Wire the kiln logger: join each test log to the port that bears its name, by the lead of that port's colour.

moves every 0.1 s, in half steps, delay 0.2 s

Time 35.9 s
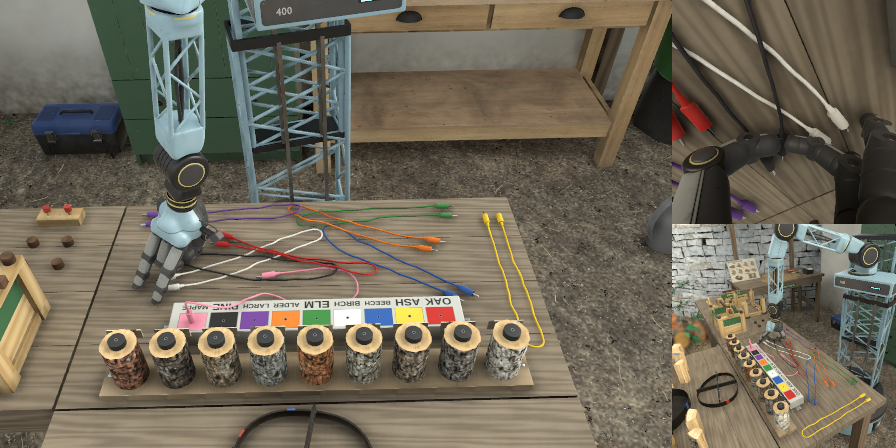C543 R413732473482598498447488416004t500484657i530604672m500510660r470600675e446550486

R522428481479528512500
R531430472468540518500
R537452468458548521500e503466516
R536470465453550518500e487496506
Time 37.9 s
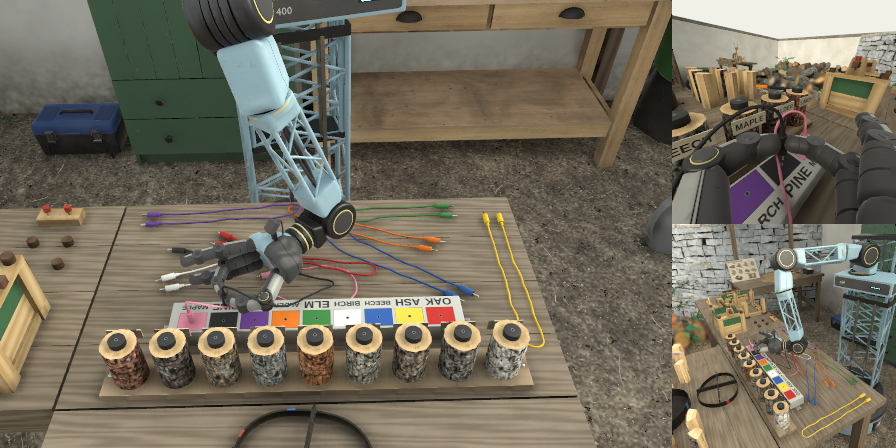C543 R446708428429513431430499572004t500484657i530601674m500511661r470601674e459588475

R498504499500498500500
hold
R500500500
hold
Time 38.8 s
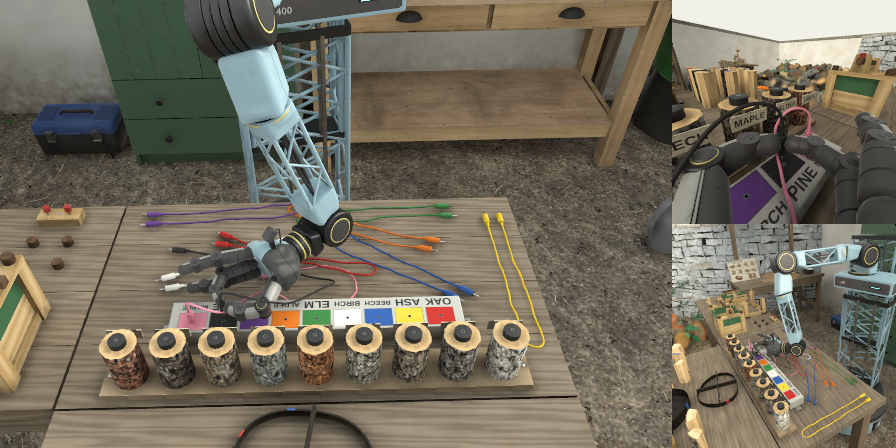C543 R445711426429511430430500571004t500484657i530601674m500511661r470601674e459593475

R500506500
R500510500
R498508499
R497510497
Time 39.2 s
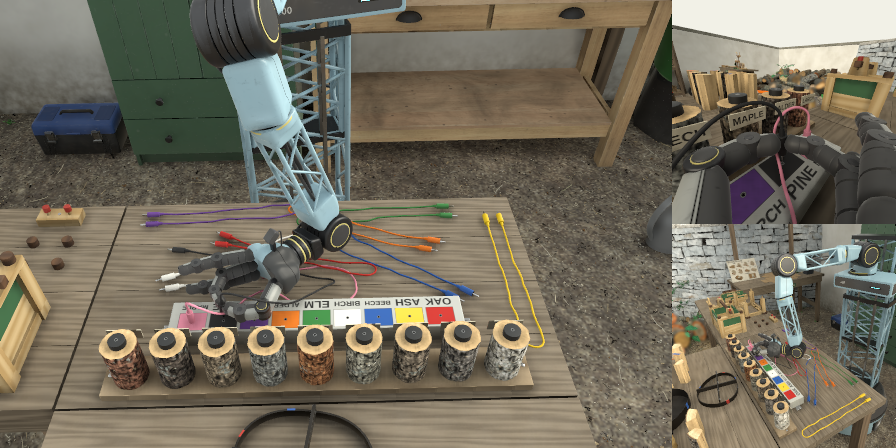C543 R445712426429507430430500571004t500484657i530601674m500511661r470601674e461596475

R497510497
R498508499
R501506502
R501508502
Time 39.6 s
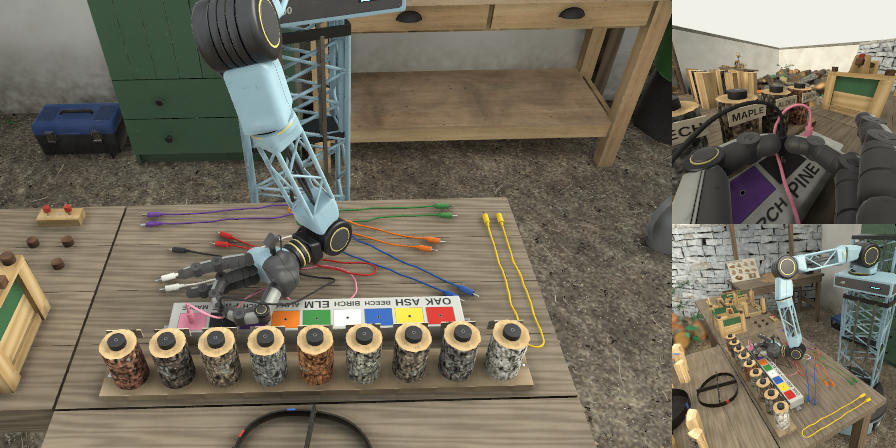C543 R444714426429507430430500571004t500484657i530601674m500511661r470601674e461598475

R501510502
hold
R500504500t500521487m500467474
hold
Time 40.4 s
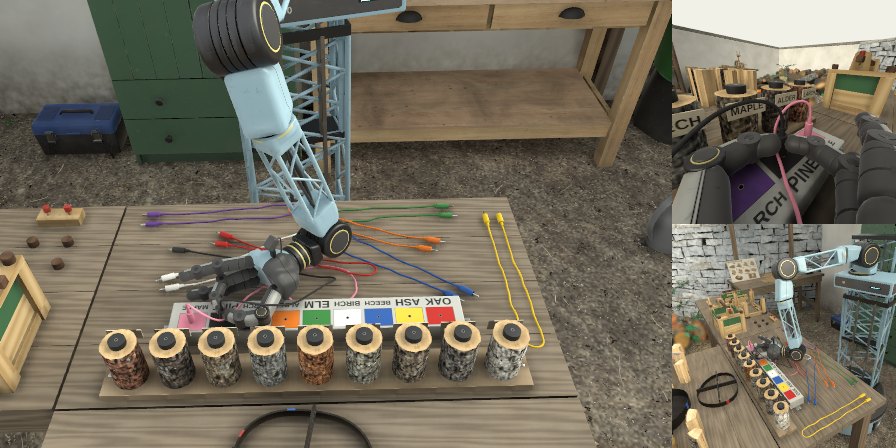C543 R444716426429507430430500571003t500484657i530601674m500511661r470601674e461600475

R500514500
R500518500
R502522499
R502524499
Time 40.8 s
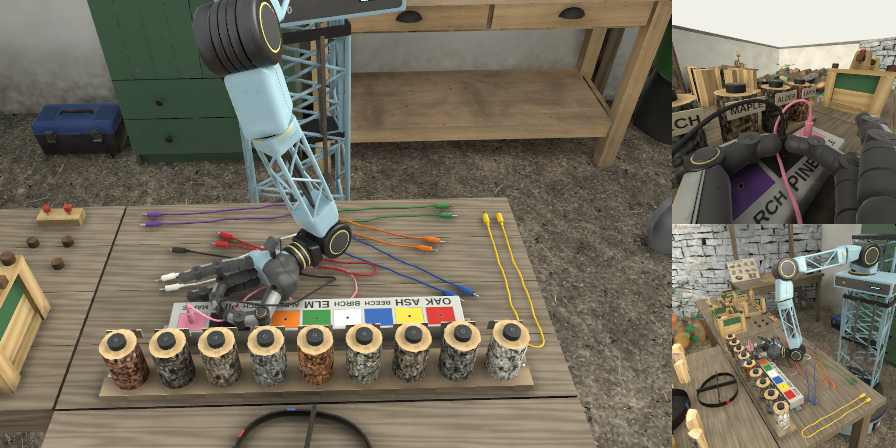C543 R444716426429507430430500571003t500484657i530601674m500511661r470601674e461600475

R502526501
R502528501
R499502498500500500500
hold
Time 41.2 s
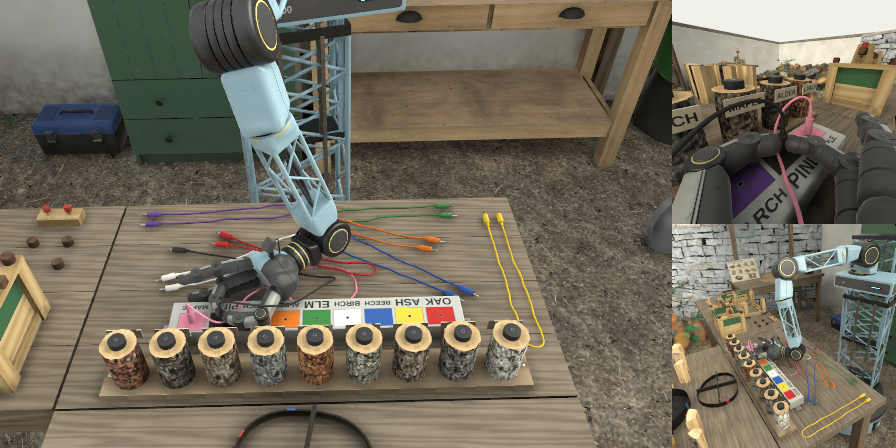C543 R444718426429511430430502571003t500485657i530601674m500511661r470601674e459600475

hold
R501502498
hold
hold
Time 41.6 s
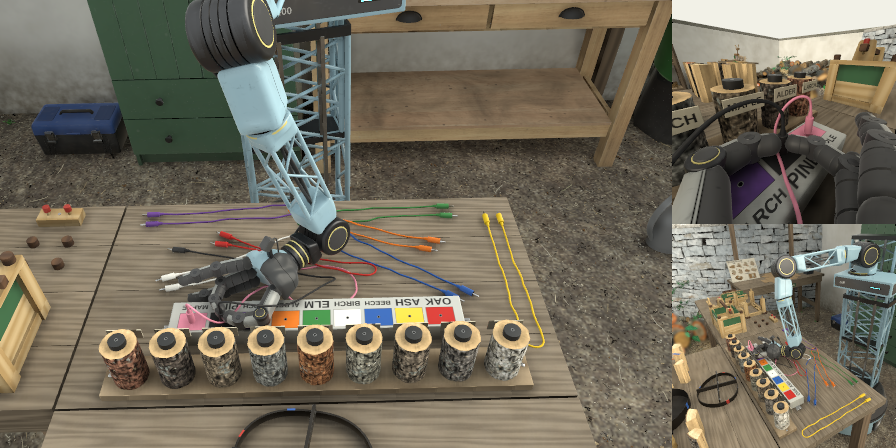C543 R444718426430512430430502571003t500484658i530601674m500511661r470601674e459598475

R501500498
hold
R501498498
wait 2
Re514500498
Re536496496
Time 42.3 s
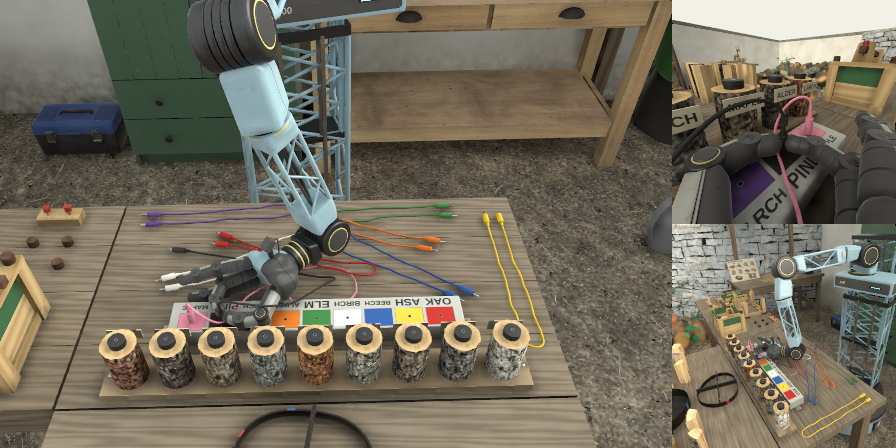C543 R444718426430512430430502571003t500485658i530601674m500511661r470601674e459599475

Re557488494
Re561488495
Re562492497
Re557494496
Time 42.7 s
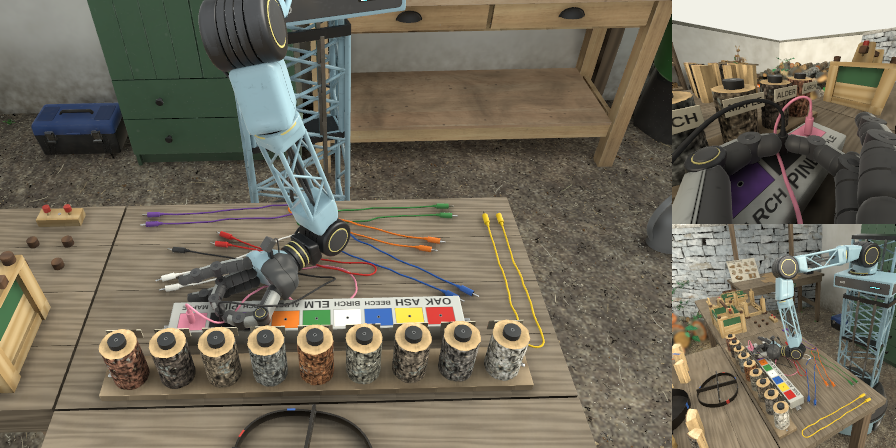C543 R444718426430511430429502571003t500485658i530601674m500511661r470601674e465597474

Re560496497
hold
hold
hold
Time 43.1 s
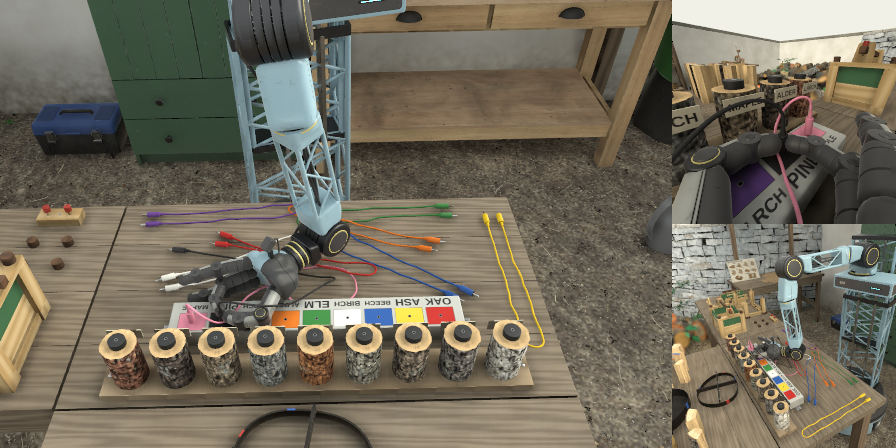C543 R444718426430511430429502571003t500485658i530601674m500511661r470601674e477595474

Rr500506497
Rt500514490i500506496m500475481
Rt500502498i500517489m500494493r500512492
Rt500493500i500517488m500508498r500515489
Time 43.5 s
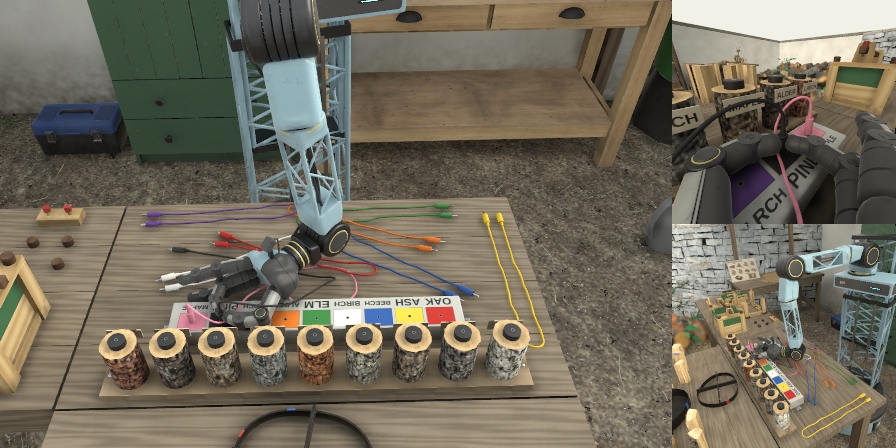C543 R444718426430511430429502571003t500485658i530601674m500511661r470602674e478595474

Rt500491500i500514490m500511499
Rt500490501m500511500
Rt500495501i500506495m500506501r500505496
Ri500505496m500501500r500505496
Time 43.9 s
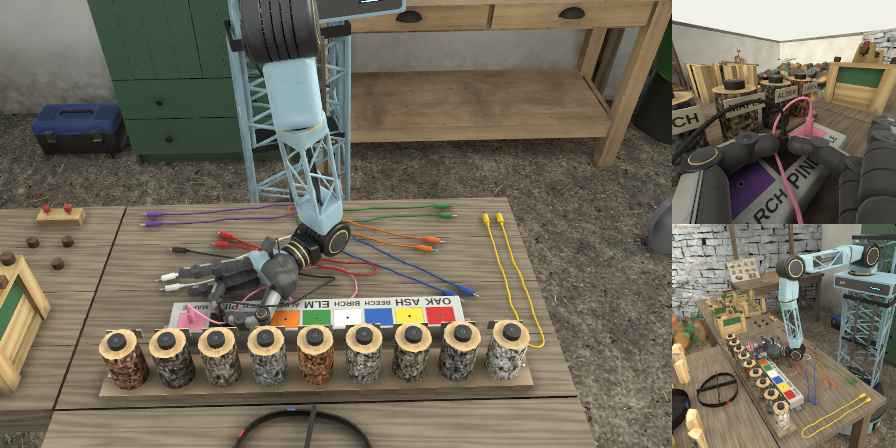C543 R444717426430511430429502571009t500482657i530616665m500515659r470615665e478595474

Rt500501500i500505496r500505496
R502500499t500501500m500499500r500505495
Rr500504496
Ri500502498r500504496
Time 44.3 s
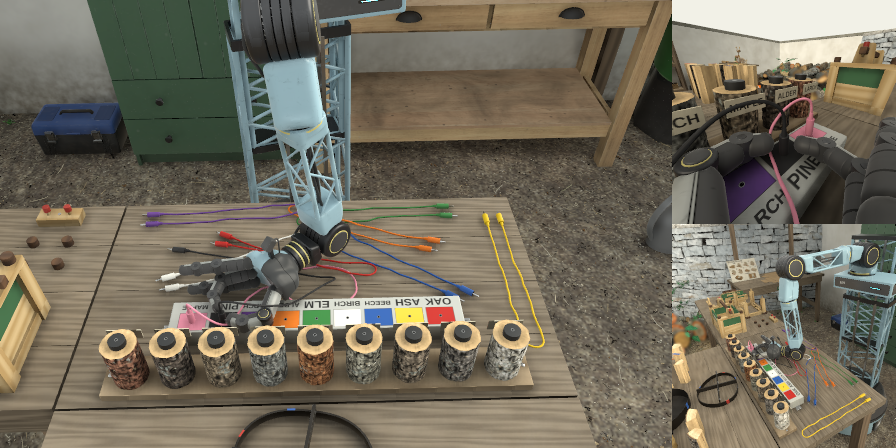C543 R444717426430511430429502571023t500476658i530622659m500522660r470620661e479595474

R503500503r500503497
R512496513
R527490528i500503497
R551480552r500503497e537486500
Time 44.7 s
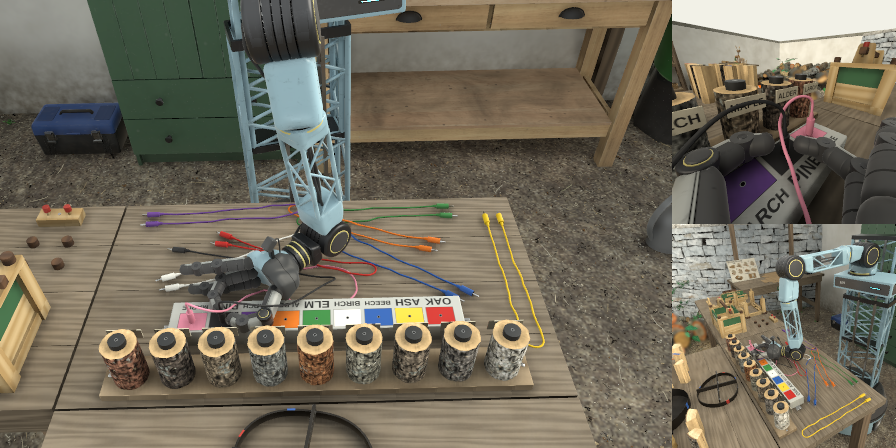C543 R444717426430511430429502571022t500476658i530623659m500522660r470620661e479595474

R566472570501500498500r500503497
R558470564511498482500r500503497
R535472550523496466500r500503497
R519472538524496453500
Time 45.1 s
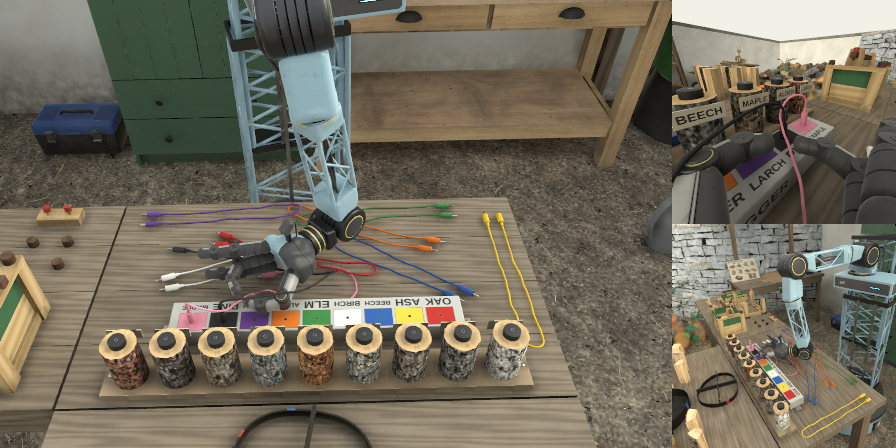C543 R454714436430512430429502571022t500476658i530622659m500522660r470618663e485591474

R513474532512504440500
R507478525503514430500e387392527
R499480519495524426500r500506495e385406534
R496482516491532428500e407414538
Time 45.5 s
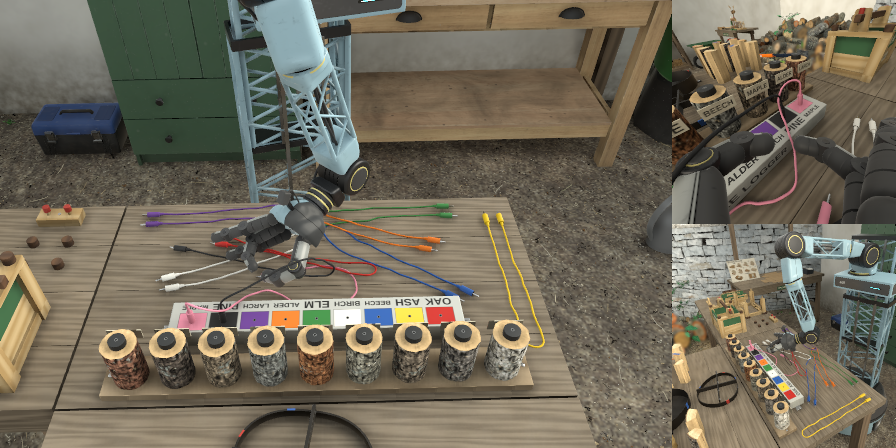C543 R461709445440542432432516571022t500476658i530622659m500522660r470616665e472568477

R499484517493536431500e416424541
R501486516496538435500r500505496e405438544
R494488516496540437500r500505496e417440545
R492490515499544438500r500505496e420446548
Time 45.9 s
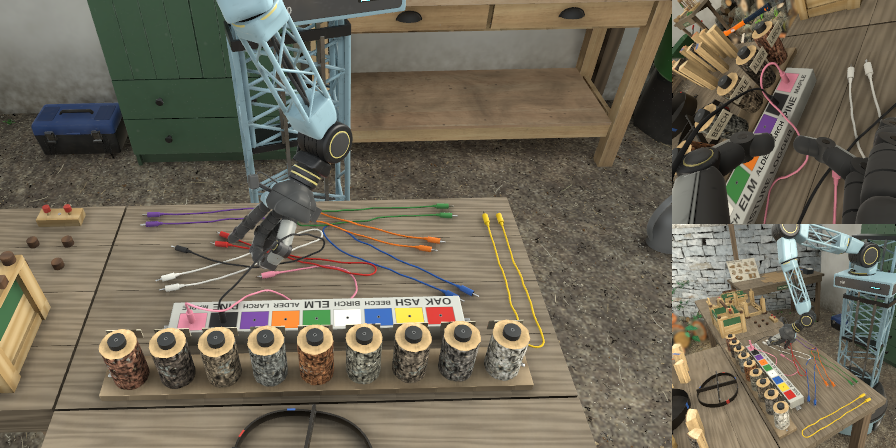C543 R461706450455567441466548581022t500476658i530622659m500522660r470618663e452551484

R499490517503548439500r500504496e419450553
R497492520505554438500e410464555
R494496521509558439500r500503497
R494500521514562440500
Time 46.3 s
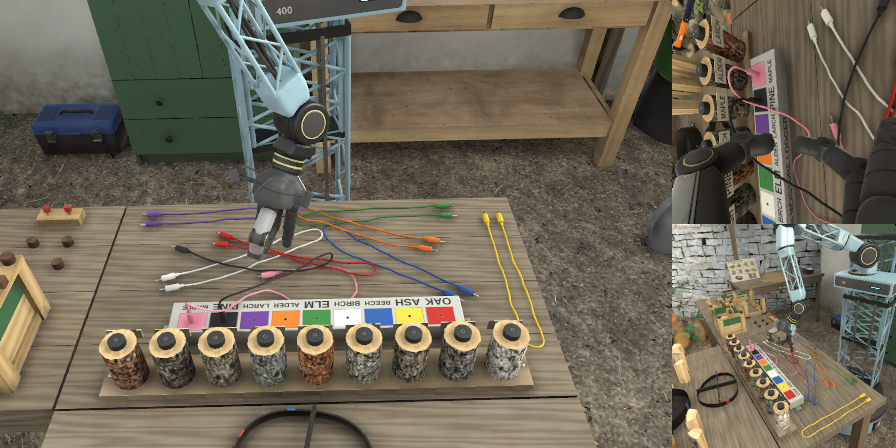C543 R461704454471583452517554583022t500476658i530622659m500522660r470623659e435540493

R495500520517564443500
R497504518520564448500r500504496
R497508518524562453500e474486524
R500508513522556462500e506480507
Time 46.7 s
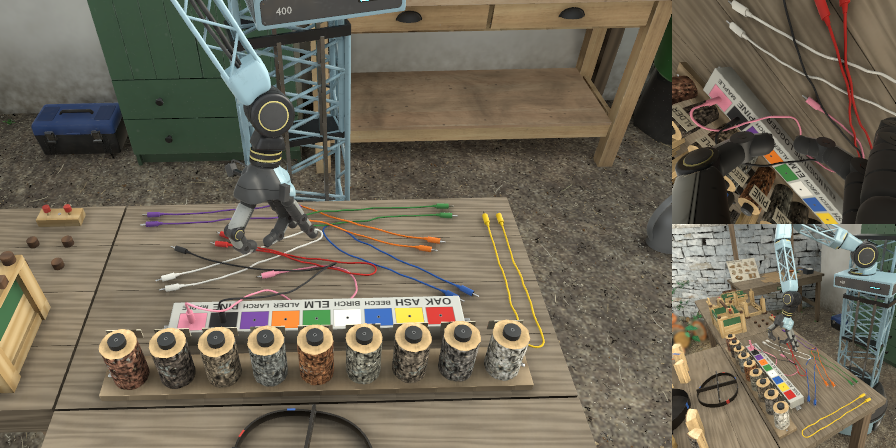C543 R461704459491595469570528565022t500476658i530622659m500522660r470622659e416537505

R500508508517548472500r500503497e526480495
R500508506517542478500e510496497
R498510507517544480500r500503497
R498516509521560479500
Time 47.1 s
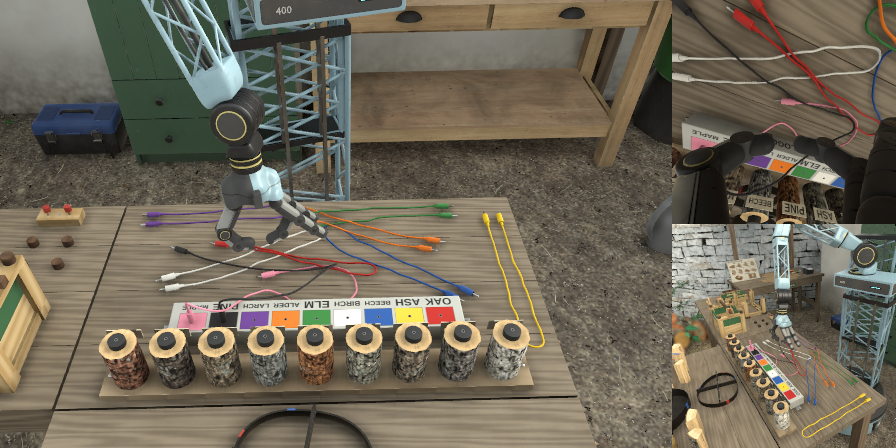C543 R461705462507598483594499535022t500476658i530622659m500522660r470622660e415534507

R499524511522574481500
R502532508519574486500
R504538505514562492500r500503497e527516471
R502538501507536496500e546510464
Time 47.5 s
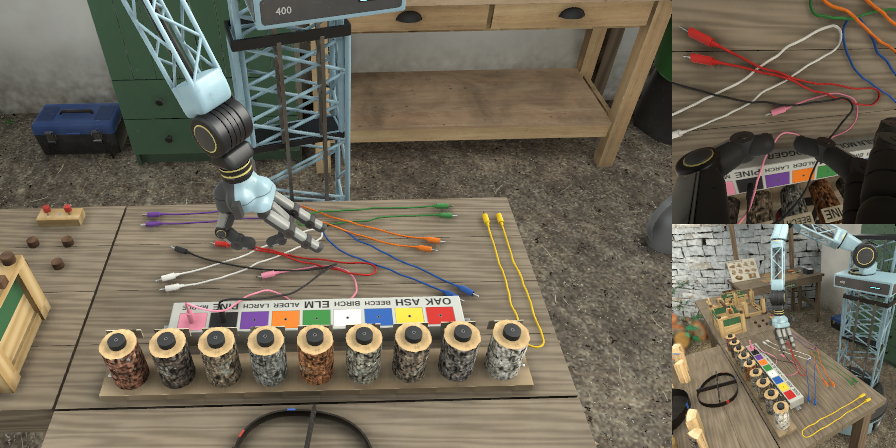C543 R461709464517598492597482487022t500476658i530622659m500522660r470621660e409539508

R500532500502514499500e543506469
Rr500503497e526504482
R501504502
Rr500503497
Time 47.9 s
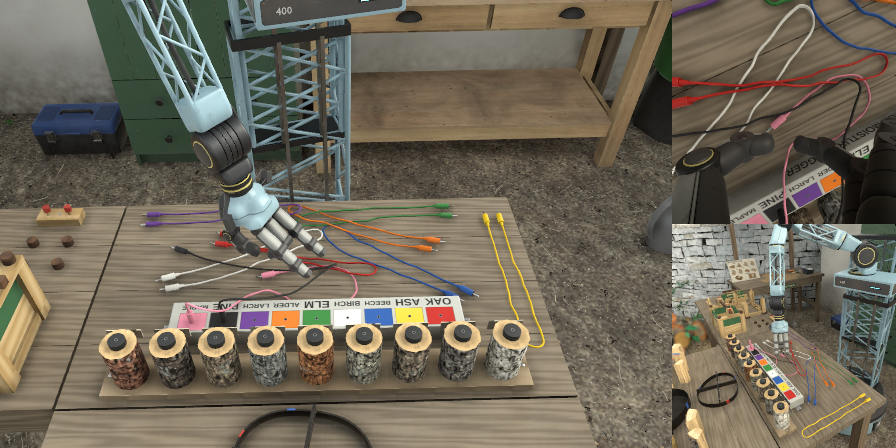C543 R461717464519598494588480457022t500476658i530622659m500522660r470620661e415543502

R500500500r500503497
R502502499501498502500t500497500m500503500r500503497
R507512502501494504500t500494500m500506500r500507494e536502479
R513522500502490508500t500491500m500508500e567500464
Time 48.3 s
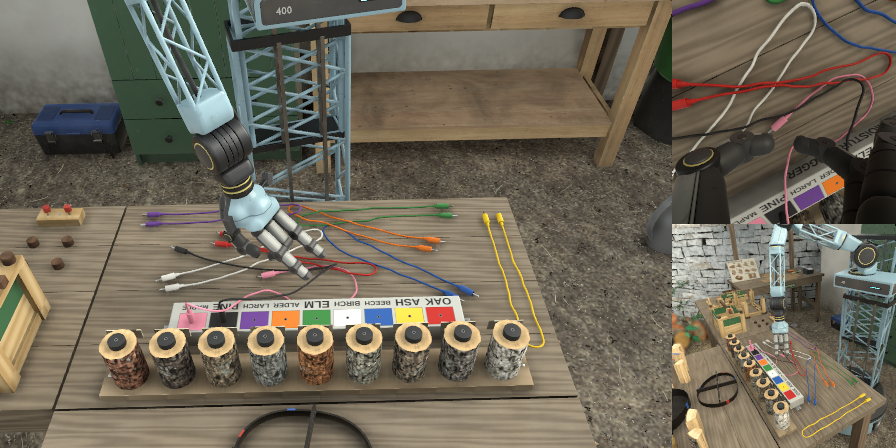C543 R461717465519598493588480457022t500476658i530622659m500522660r470618663e417542501

R514528498502486514500r500508493
R512532499503482518500r500503497
R511536501503482516500m500502500
R506538500503490510500e573526464
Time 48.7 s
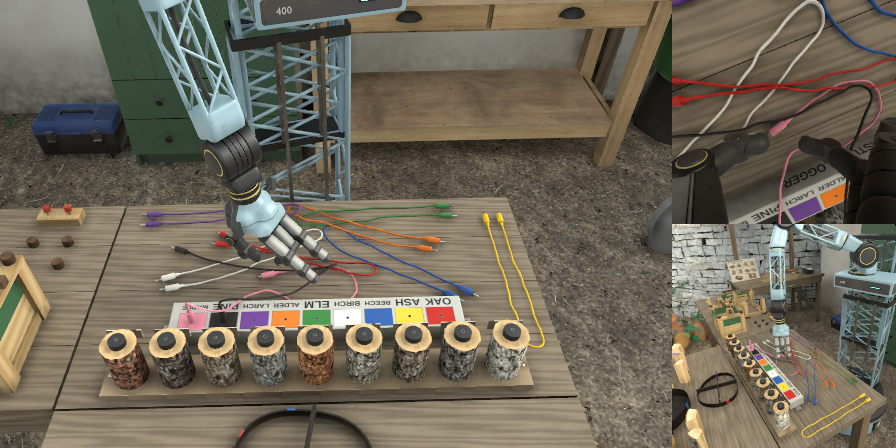C543 R463722465514599496592485463036t500469658i530622659m500529660r470624658e429543494

R502536499501496504500e553524474
R500526500e535518484
R496516501e516512491
R486508496
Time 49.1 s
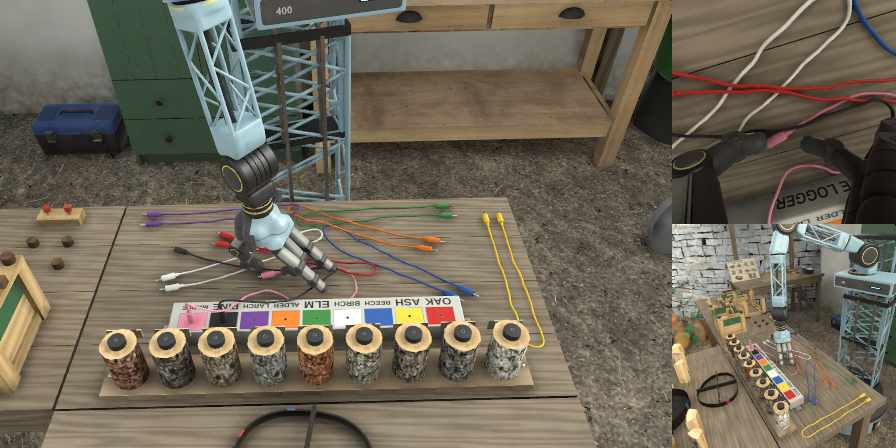C543 R464730465507600498595493470040t500467658i530622659m500531660r470625657e444548487

R480506495
R484506496
hold
hold
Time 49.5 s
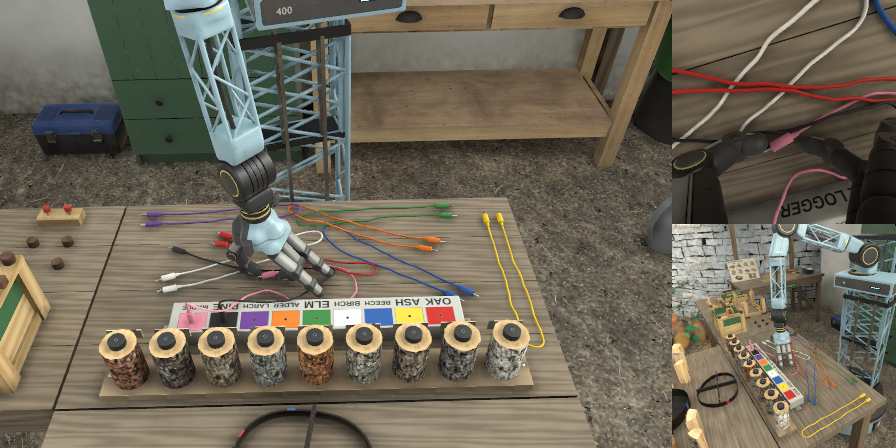C543 R462732464507600498595493470039t500468657i530622659m500531660r470625657e444550486

Rt500498502
Rt500501501i500502498m500498500
Rt500505501m500495500
hold
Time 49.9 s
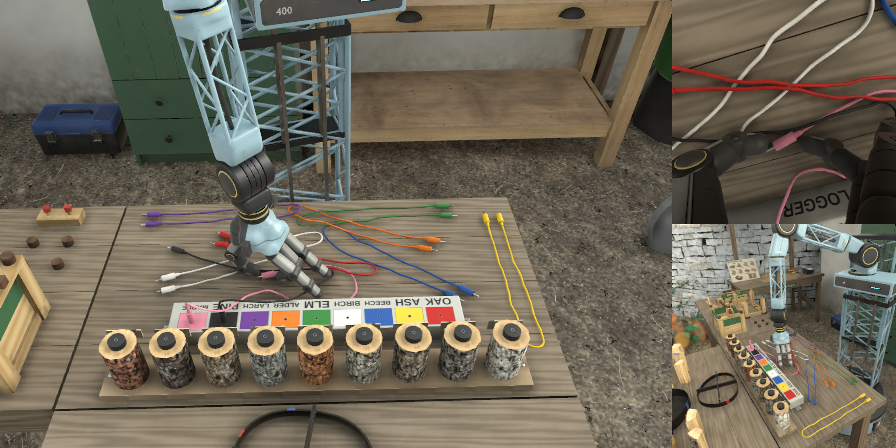C543 R462732464506600498595494470039t500469657i530622659m500531660r470625657e444550486

Ri500503497m500495500
Rt500503500m500495500
Rt500503500m500495500
Rm500495500
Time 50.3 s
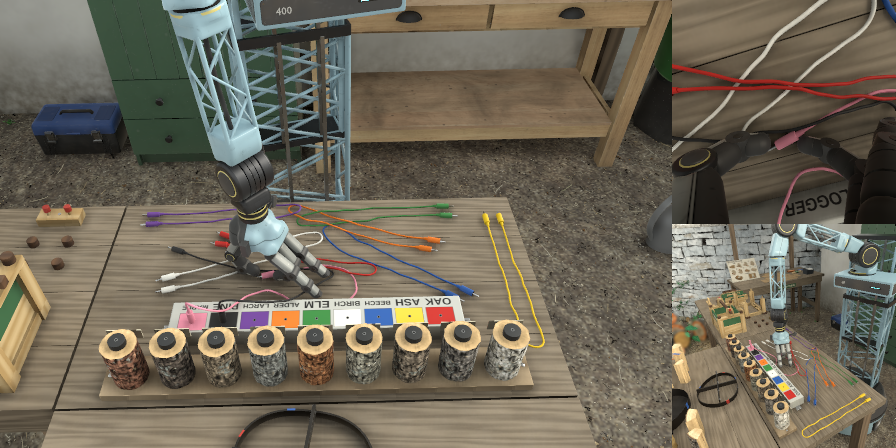C543 R461732464506600498595494470031t500472658i530621660m500526660r470625657e444550486

Rt500503500m500495500
Rt500504500m500501500
Rt500503499i500503497m500494497r500499501
Rt500511495i500500499m500481490r500494505
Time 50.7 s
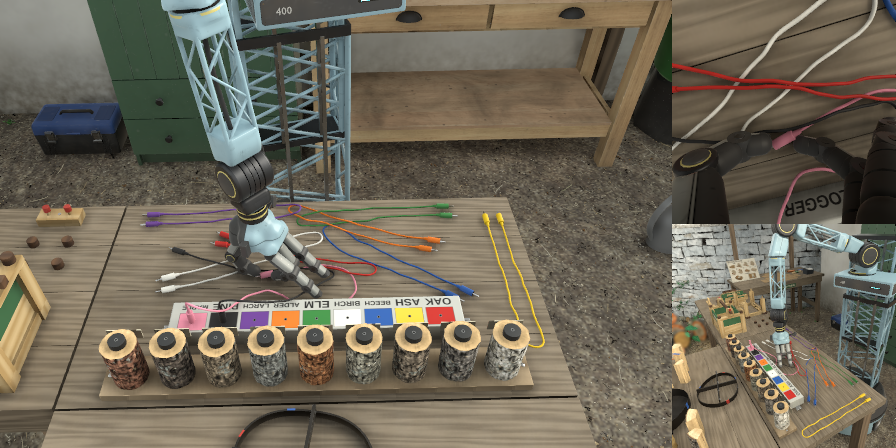C543 R461732464506600498595494471024t500474658i530621660m500521660r470625657e444550486

Rt500515492i500497503m500474485r500493506
Rt500514493i500496503m500480489r500492506
Rt500513495i500496503m500483491r500492506
Ri500496503m500482490r500492506
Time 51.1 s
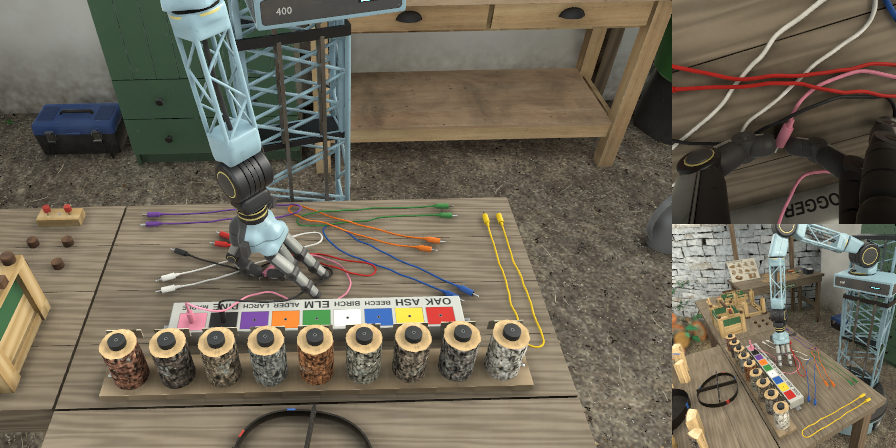C543 R461732464506600498595494471010t500478656i530618663m500512656r470622659e444550486

Rt500514494i500494504m500480488r500492505
Rt500515493m500478486r500492505
Rt500516492i500495503m500476485r500492505
R500500500t500516492i500495503m500475484r500492505
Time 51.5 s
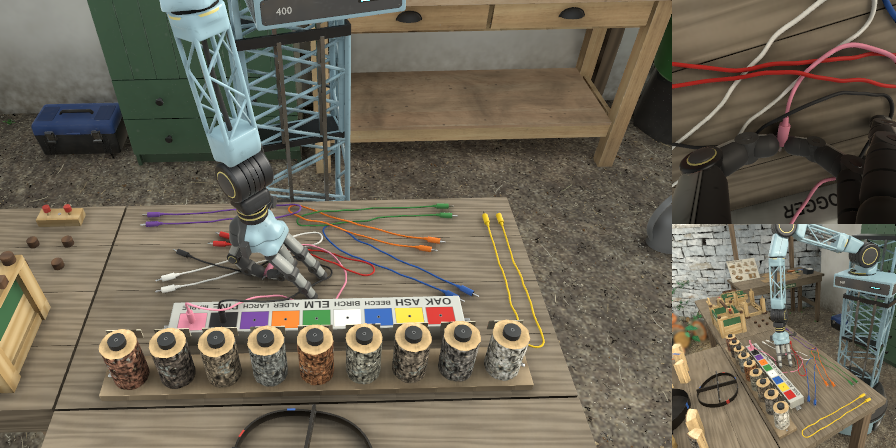C543 R461732464507600498595493471005t500482655i530613667m500510657r470611667e443550486

Rt500517491i500494504m500474483r500492505
Rt500518490i500494504m500472481r500492504
hold
Rt500519489i500496502m500471479r500493504
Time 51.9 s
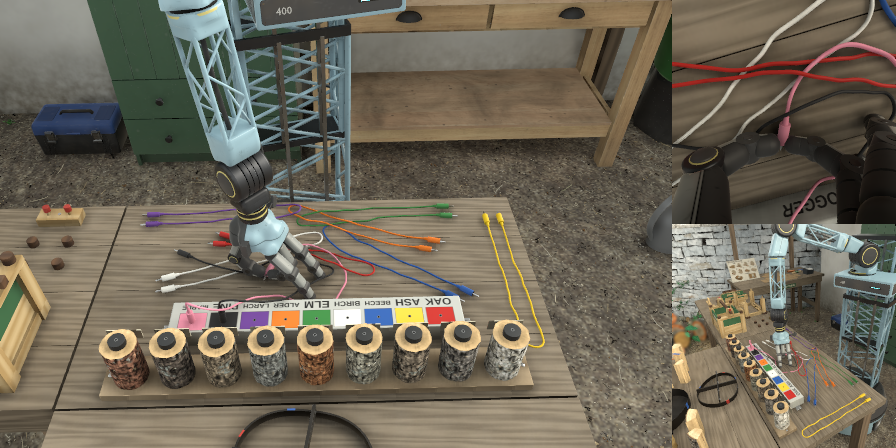C543 R462732464507600498595492471004t500483657i530608670m500511659r470606670e442550487

Rt500520488m500470478r500492504
Rt500520487m500469477
Rt500521487i500495503m500468476
R489498499i500494503r500492504
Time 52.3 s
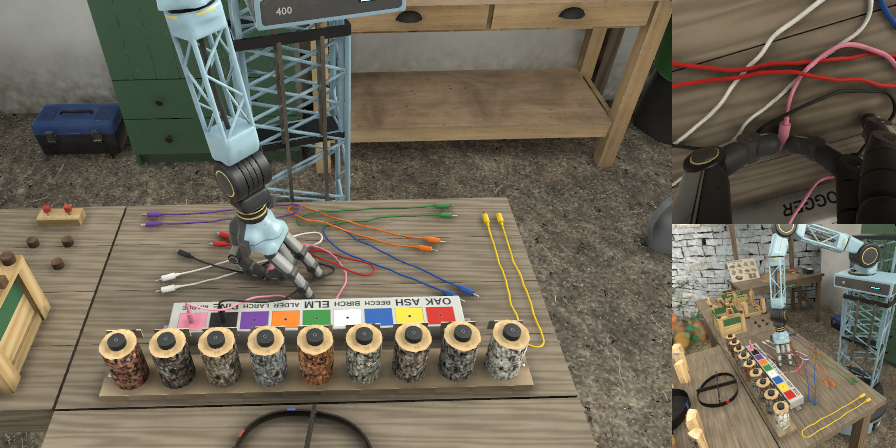C543 R462732464508600498595492471004t500484657i530605671m500511660r470604672e442550487

R474490495
R448478492
R422468491i500495502e419484538
R402466493e399484552
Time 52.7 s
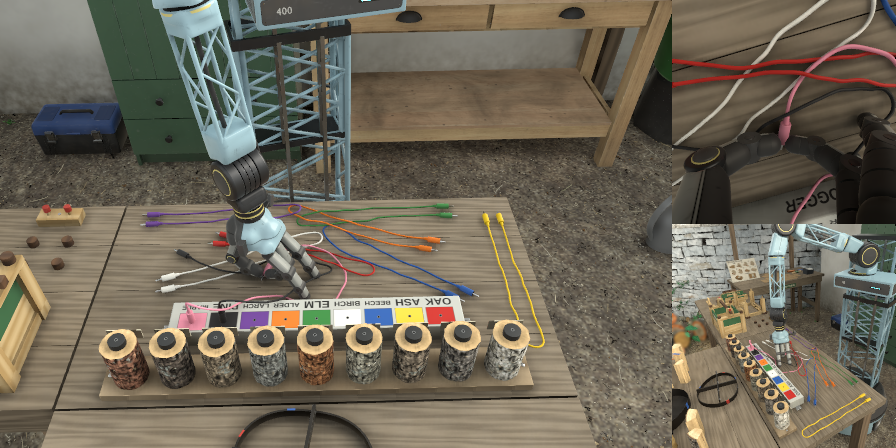C543 R459731463508600498595492471004t500484658i530601674m500511660r470599674e438549488

R395472497i500496502e388492560
R389476497e386500567
R386478496e393506569
R386478494e397510574
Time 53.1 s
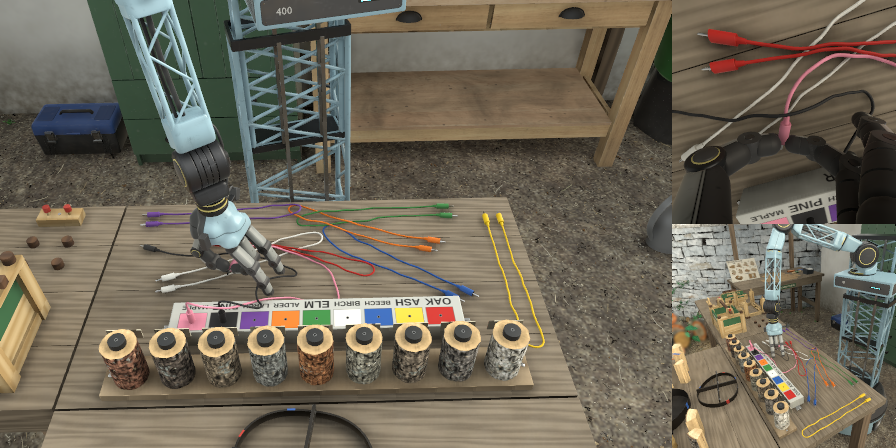C543 R440724462507600498595493471004t500484658i530596676m500511660r470595676e418546499

R383478486
R387480483500512500500
R401484481500540500500
R417490480500564500500
